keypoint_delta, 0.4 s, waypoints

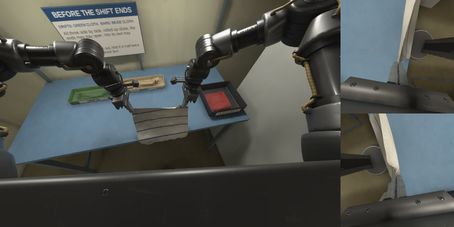R 75 488 366, -17 98 -11, -10 9 99, 2. L -203 487 336, 19 98 -8, 11 -10 -99, 2. Base. Head -3 57. Camera 671, 0 84 54, 100 0 0

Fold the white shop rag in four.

R501532527496501518498499509 L501532540496501513499499504 B500500500
